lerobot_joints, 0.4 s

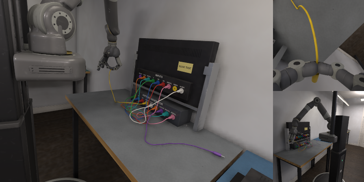R joints -30 30 24 112 -28 33 -80, 411 433 210, 11 19 -98, -74 67 5, 0, tips 0 -12 158, 30 94 177, 0 6 161, -30 94 176. Torso joints 851. Base. Camera 93 -637 391, 43 85 -28, 90 -42 11
{"j1.pos": -30.2, "j2.pos": 30.4, "j3.pos": 23.6, "j4.pos": 112.1, "j5.pos": -28.2, "j6.pos": 33.2, "j7.pos": -79.9, "grip.pos": 0, "thumb_x.pos": 0.0, "thumb_y.pos": -12.2, "thumb_z.pos": 158.1, "index_x.pos": 30.3, "index_y.pos": 94.3, "index_z.pos": 176.5, "middle_x.pos": 0.0, "middle_y.pos": 5.9, "middle_z.pos": 160.8, "ring_x.pos": -30.3, "ring_y.pos": 94.4, "ring_z.pos": 176.1, "t1.pos": 851.2, "forward.pos": 0.0, "left.pos": 0.0, "turn_left.pos": 0.0}

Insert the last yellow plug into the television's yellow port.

{"j1.pos": -20.4, "j2.pos": 23.9, "j3.pos": 23.5, "j4.pos": 122.1, "j5.pos": -25.4, "j6.pos": 28.6, "j7.pos": -81.9, "grip.pos": 0, "thumb_x.pos": 0.0, "thumb_y.pos": 4.3, "thumb_z.pos": 146.6, "index_x.pos": 30.3, "index_y.pos": 91.3, "index_z.pos": 177.5, "middle_x.pos": 0.0, "middle_y.pos": -21.6, "middle_z.pos": 140.3, "ring_x.pos": -30.3, "ring_y.pos": 91.4, "ring_z.pos": 177.6, "t1.pos": 851.2, "forward.pos": 0.0, "left.pos": 0.0, "turn_left.pos": 0.0}
